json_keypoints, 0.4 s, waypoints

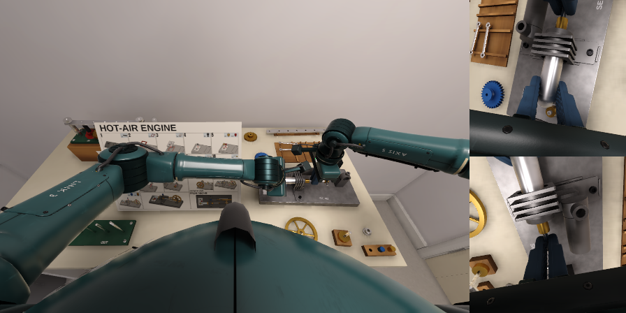R 431 -266 84, 1 -6 -100, 100 -3 1, 4. L 433 -162 76, 39 -43 -81, -90 2 -45, 22. Base. Head 0 50. Camera 106 0 593, 64 0 -77, 0 -100 0
{"right": {"points": [429.4, -259.0, 204.2, 418.3, -266.0, 84.2, 442.7, -266.9, 84.5]}, "left": {"points": [386.0, -110.0, 173.9, 414.5, -161.2, 67.1, 452.1, -162.0, 85.8]}, "base": [0.0, 0.0, 0.000], "head": [0.001, 0.874]}

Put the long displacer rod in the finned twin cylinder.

{"right": {"points": [429.1, -264.3, 205.3, 420.5, -268.6, 85.3, 440.5, -269.0, 85.6]}, "left": {"points": [385.2, -111.0, 174.9, 423.3, -164.2, 73.8, 441.3, -164.7, 82.8]}, "base": [-0.1, -0.1, 0.000]}
